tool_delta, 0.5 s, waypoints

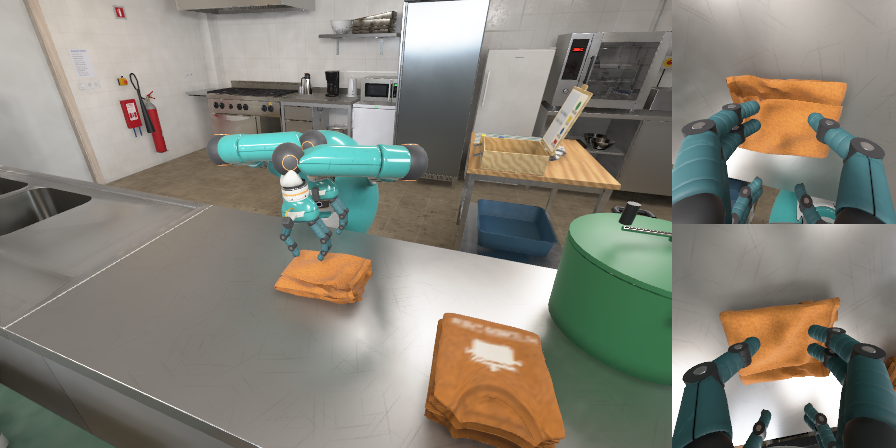R -25 446 798, 14 99 -5, 94 -15 -32, 53, tips 0 -35 145, 12 34 147, -12 34 147. L -70 444 670, 14 99 -5, -94 15 31, 53, tips 0 36 146, 12 -34 146, -12 -34 147. Base. Camera 576, 0 48 88, 100 1 0

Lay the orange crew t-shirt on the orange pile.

R490417516505500500504t500498500i500502500m500502500 L500582517494500500503t500502500i500498500m500498500 B500500500
